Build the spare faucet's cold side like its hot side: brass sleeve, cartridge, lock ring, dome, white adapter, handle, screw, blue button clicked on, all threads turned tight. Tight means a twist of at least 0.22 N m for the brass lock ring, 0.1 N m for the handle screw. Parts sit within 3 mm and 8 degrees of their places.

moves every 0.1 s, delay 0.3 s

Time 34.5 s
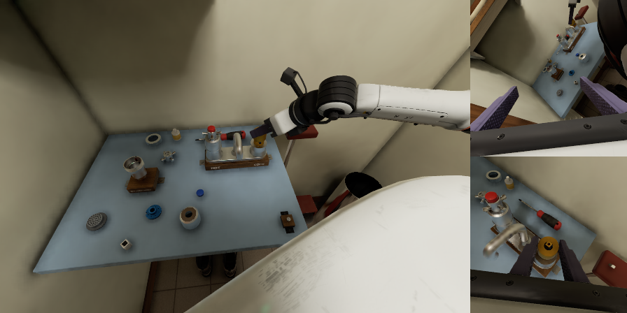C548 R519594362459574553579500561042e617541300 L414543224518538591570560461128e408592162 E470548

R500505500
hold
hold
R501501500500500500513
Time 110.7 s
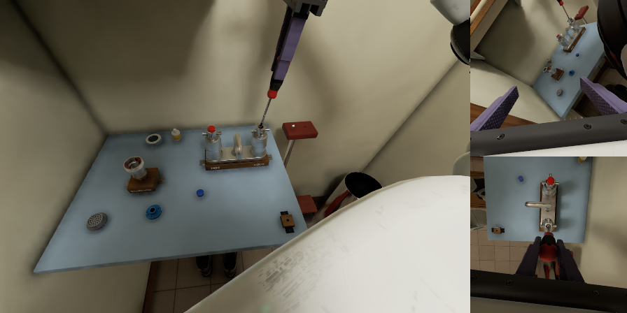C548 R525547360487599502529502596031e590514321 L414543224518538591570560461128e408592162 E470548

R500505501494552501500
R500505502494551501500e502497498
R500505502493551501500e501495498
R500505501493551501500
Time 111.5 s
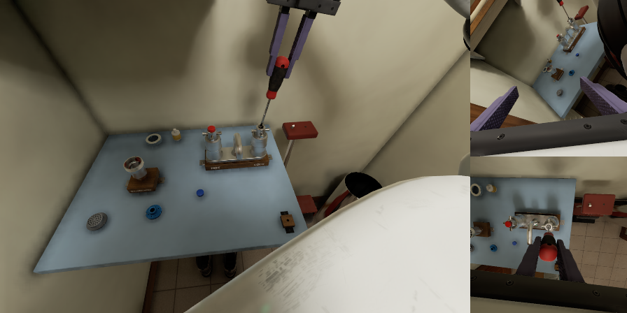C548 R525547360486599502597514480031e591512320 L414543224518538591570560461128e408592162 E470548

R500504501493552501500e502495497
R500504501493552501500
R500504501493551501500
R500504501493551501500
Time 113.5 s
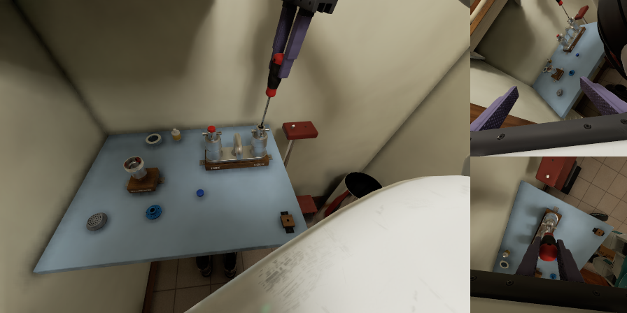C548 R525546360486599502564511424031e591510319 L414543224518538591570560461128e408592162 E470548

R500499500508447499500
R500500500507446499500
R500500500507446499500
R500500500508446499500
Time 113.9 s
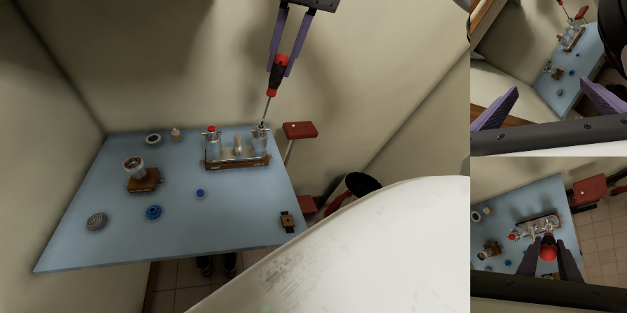C548 R525546360486599503598514487031e591511319 L414543224518538591570560461128e408592162 E470548

R500500500508446499500e501501500
R500500500507446498500
R500499499507447498500
R500500500507447499500
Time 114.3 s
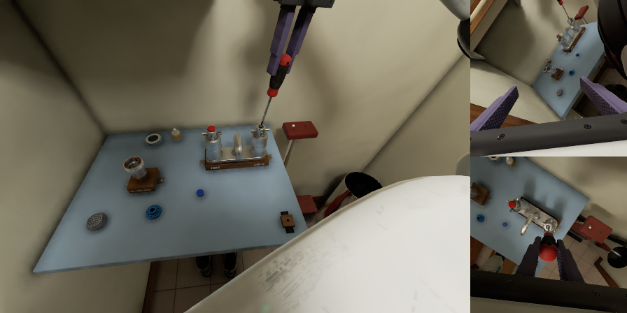C548 R525546360486599503568508572031e591513320 L414543224518538591570560461128e408592162 E470548

R500500500507446499500
R500500500507446499500e500501500
R500500500507446499500
R500499500508446499500
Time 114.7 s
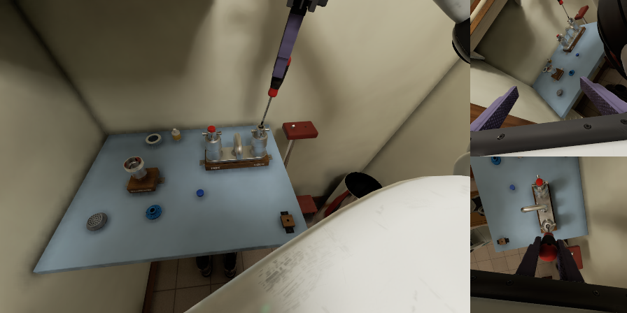C548 R525546360486599502493497600031e590515321 L414543224518538591570560461128e408592162 E470548

R500500500508446498500
R500500500507447498500
R500501500506450499500e499501501
R499504500504469499500
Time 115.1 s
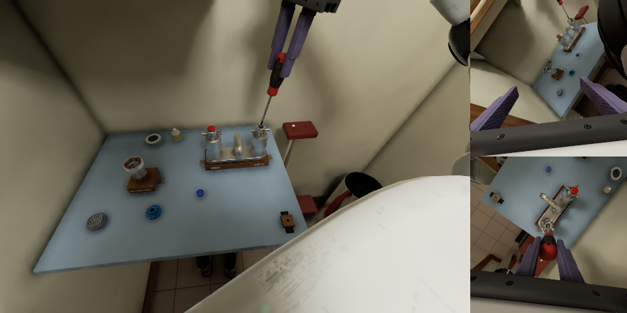C548 R525546360487599503422488561031e590515322 L414543224518538591570560461128e408592162 E470548

R499507500501494500500
R499506500497521501500
R499504501495543501500
R499504501493553501500
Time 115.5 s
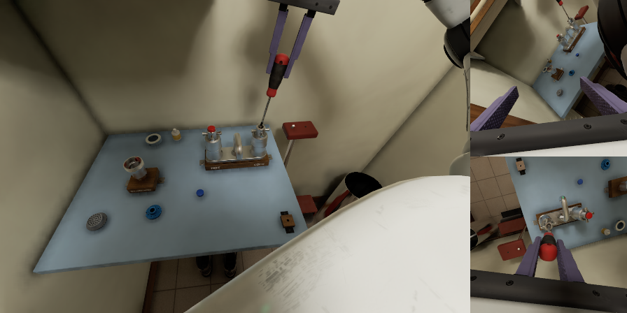C548 R525547360486599502407486534031e590516322 L414543224518538591570560461128e408592162 E470548

R499504501493555501500e502497498
R500504501493555501500e503496497
R500504501493555502500e503498498
R500504501493555502500e503499498
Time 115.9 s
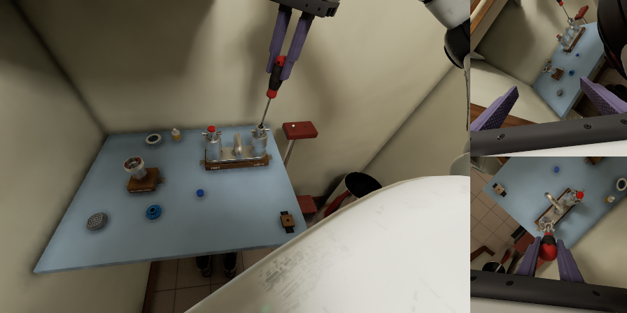C548 R525547360487599502450491586031e590515322 L414543224518538591570560461128e408592162 E470548

R499504502493555501500e502498498
R499504502493555501500
R499504501493555501500
R500504501493555501500
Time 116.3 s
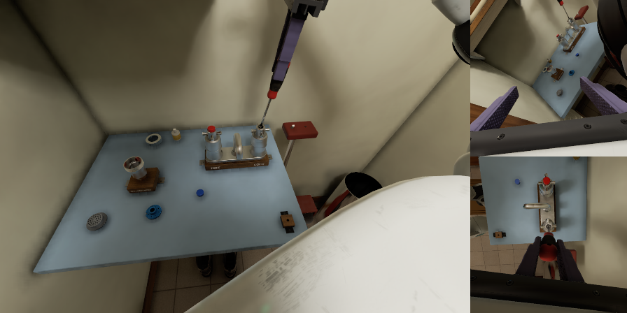C548 R525547360487599502539504592031e590514321 L414543224518538591570560461128e408592162 E470548

R500504501493555501500
R500504501493555501500e503497497
R500504501493555501500e503496497
R500505501493555501500e502497498
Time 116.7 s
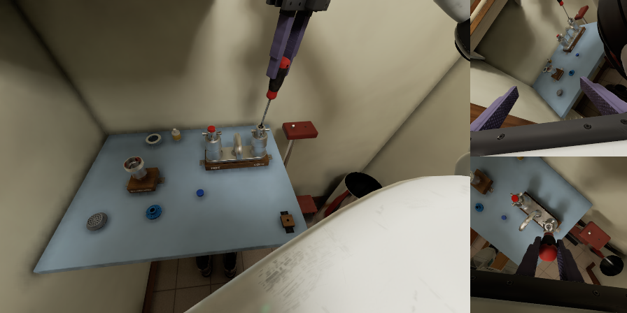C548 R525547360486599502594512532031e590513321 L414543224518538591570560461128e408592162 E470548

R499505502493555501500
R499505501493555500500
R500505501493555500500
R500505501493555501500
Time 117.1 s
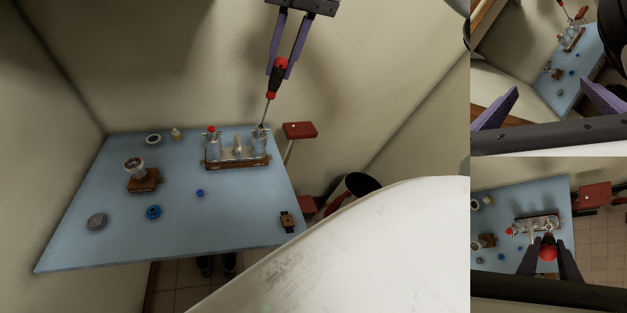C548 R525547360486599502586513451031e591512320 L414543224518538591570560461128e408592162 E470548

R500505501492555501500e502496497
R500505501492555501500
R500505501493551501500
R500505501496532500500
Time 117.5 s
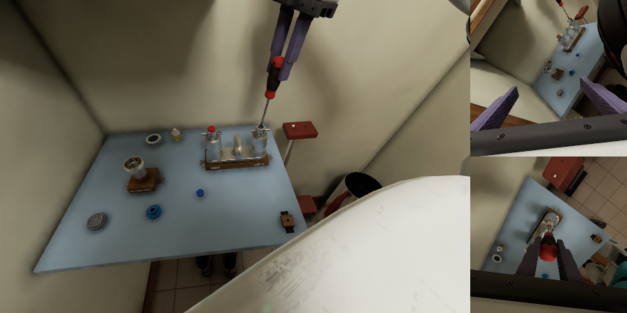C548 R525547360486599502522505403031e591510319 L414543224518538591570560461128e408592162 E470548

hold
hold
R500505501500501500500
hold
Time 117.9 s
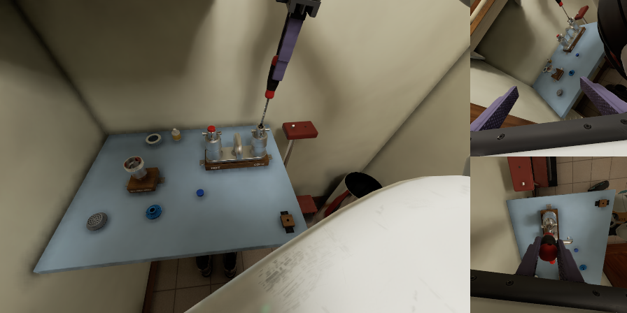C548 R525547360486599503484501401031e591509319 L414543224518538591570560461128e408592162 E470548

R500504501500500500500
R500500501500494500500
R501496501502486499500
R501495500505469499500
R500497500507454499500
R500500500507448499500e500501501
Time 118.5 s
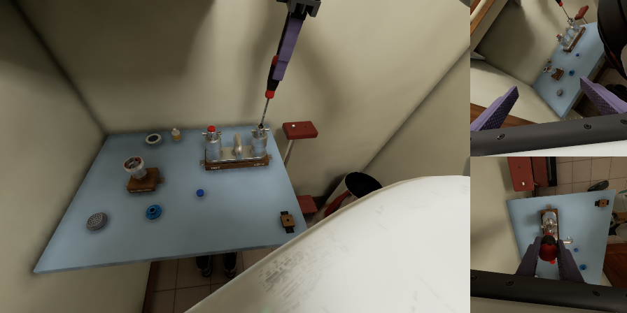C548 R525547360486599502491501400031e591509318 L414543224518538591570560461128e408592162 E470548

R500500500507447499500
R500499500507446499500
R500500500508446499500
R500500500508447499500
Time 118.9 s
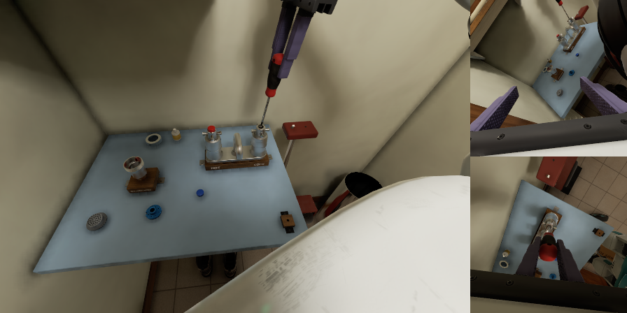C548 R525546360486599502565511424031e591510319 L414543224518538591570560461128e408592162 E470548

R500500500507447499500e500501500
R500500500507446499500
R500500500508446499500
R500500500508446499500
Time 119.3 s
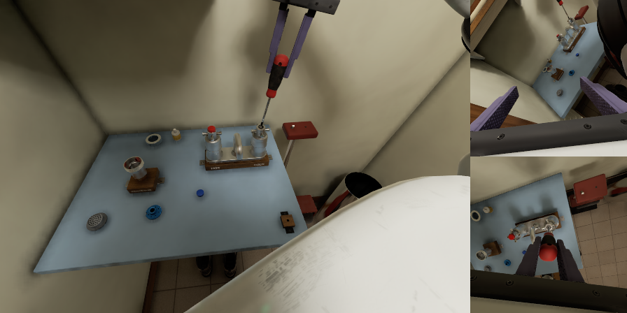C548 R525546360486599503598514487031e591512320 L414543224518538591570560461128e408592162 E470548

R500499500507446498500
R500500500507446498500
R500500500507446499500e500501500
R501500500507447499500
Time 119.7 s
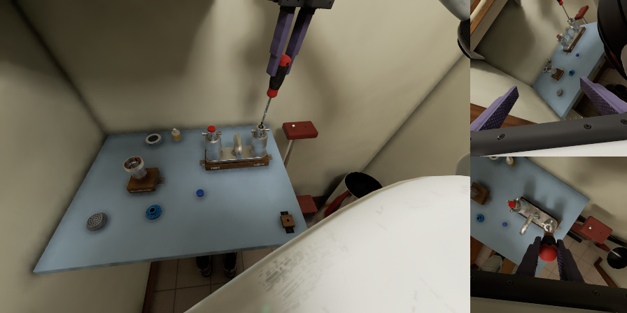C548 R525546360487599502568507573031e590514321 L414543224518538591570560461128e408592162 E470548

R500499500507447499500
R500500500507446499500
R500500500508446499500
R500500500508446499500e501501500
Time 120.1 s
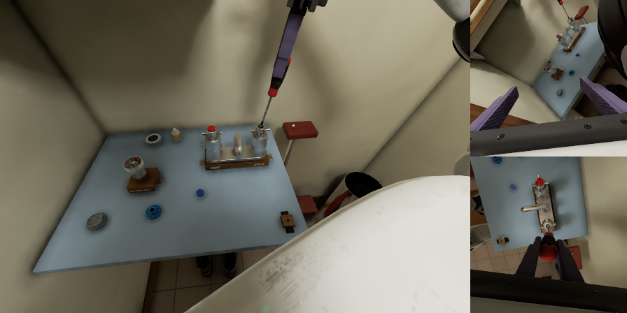C548 R525546360486599502503498600031e590514321 L414543224518538591570560461128e407592162 E470548

R500500500507446498500
R500500500507446498500e499499500
R499501500507450499500e502497498
R499504500504470500500
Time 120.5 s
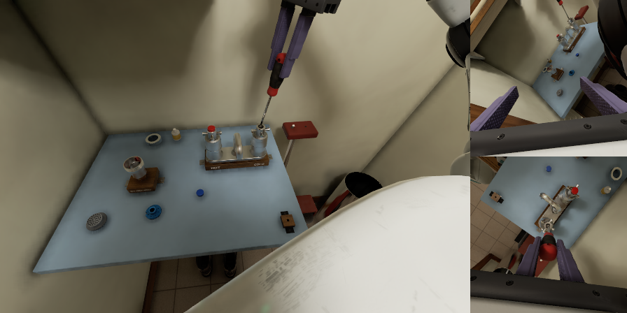C548 R525546360486599502421488561031e589516322 L414543224518538591570560461128e408592162 E470548

R500507499501494500500
R500507500497521500500
R500507501493543500500
R500507501492553500500e501497498
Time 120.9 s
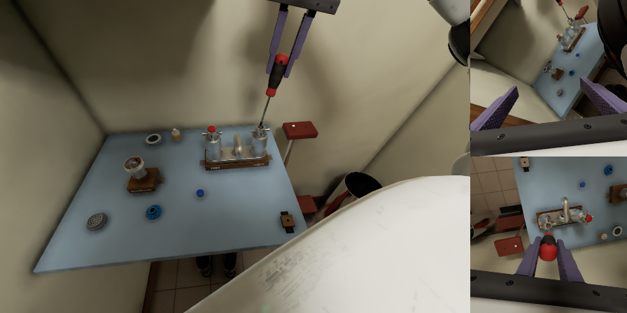C548 R525547360486599503403485519031e590516321 L414543224518538591570560461128e408592162 E470548

R500507500492555500500e502496497
R500507501492555501500e501498499
R500507501491555501500e501499499
R500508501491555501500e501499499
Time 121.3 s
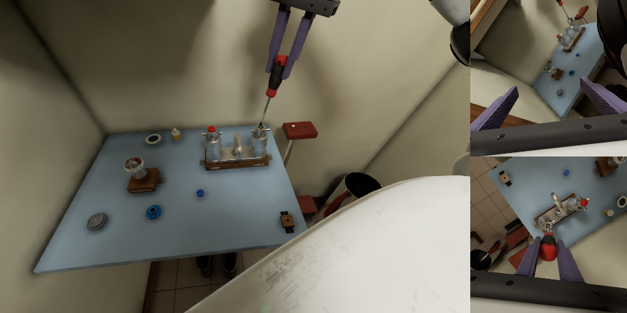C548 R525547360486599503440489580031e591514321 L414543224518538591570560461128e408592162 E470548

R500508500492555500500e501499499
R500508500492555500500e501499499
R500508501491555501500e501499499
R500508501491555501500
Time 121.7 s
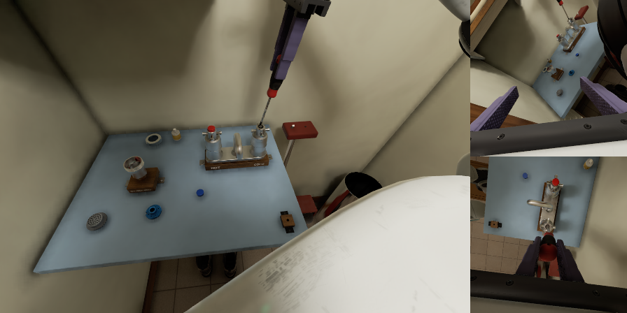C548 R525547360486599503509498600031e591513320 L414543224518538591570560461128e408592162 E470548

R500508501491555501500
R499508501491555501500
R499508501491555501500
R499508500492555501500e501498499
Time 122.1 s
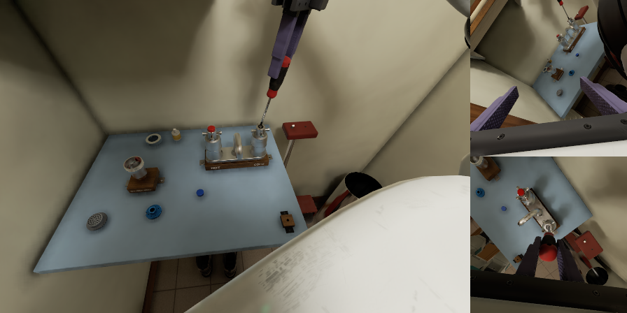C548 R525547360486599503585510552031e591511320 L414543224518538591570560461128e408592162 E470548

R500508500492555501500e502497498
R500508500491554501500e501497498
R500508501490554501500e500497499
R500508501491555501500e500497499
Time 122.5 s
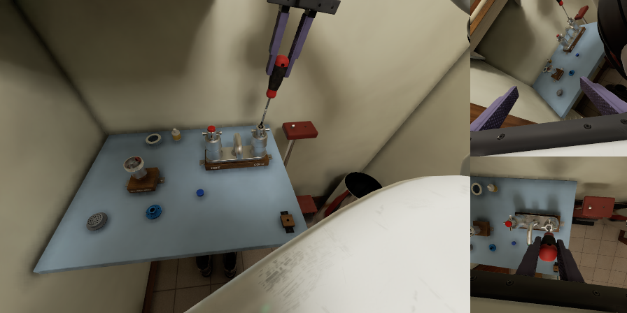C548 R525547360486599504595515472031e592510319 L414543224518538591570560461128e408592162 E470548

R500508500491555500500
R500508500491555500500
R501508500491551500500
R501508500494532500500
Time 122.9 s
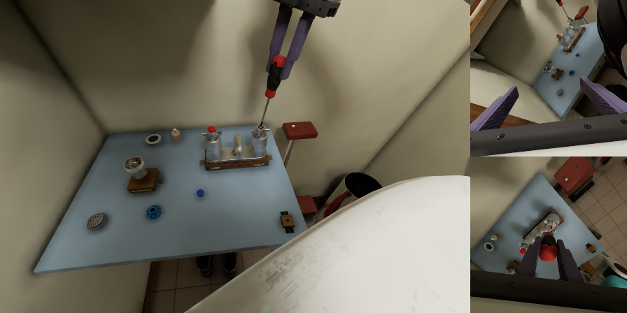C548 R525547360486599504543510410031e592508318 L414543224518538591570560461128e408592162 E470548

R501508500497512499500
hold
R501508500498501499500
R501507500498500499500
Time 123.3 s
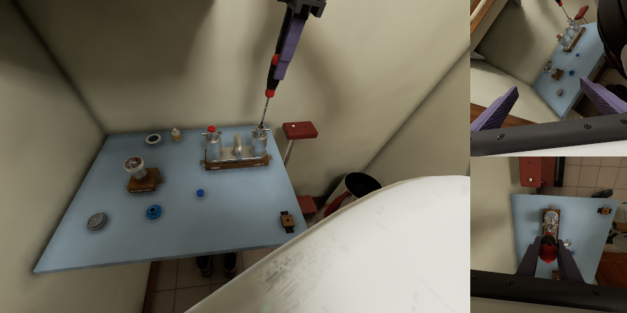C548 R525547360486599504495504400031e592508318 L414543224518538591570560461128e408592162 E470548

R502502500499494499500
R502497500500486498500
R502496499503470498500
R500497499506454499500e500500500
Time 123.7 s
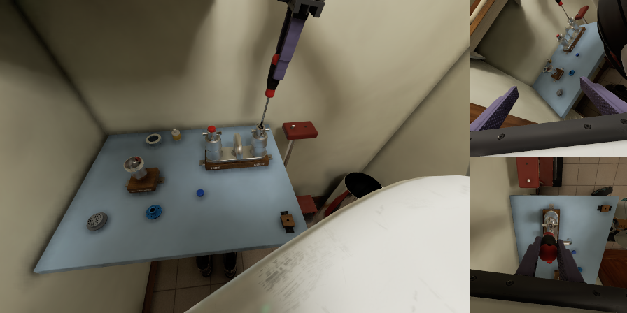C548 R525547360486599504497504400031e592508317 L414543224518538591570560461128e408592162 E470548

R500499500507448499500
R500499501508447499500
R500500500508446499500
R500500500507446499500
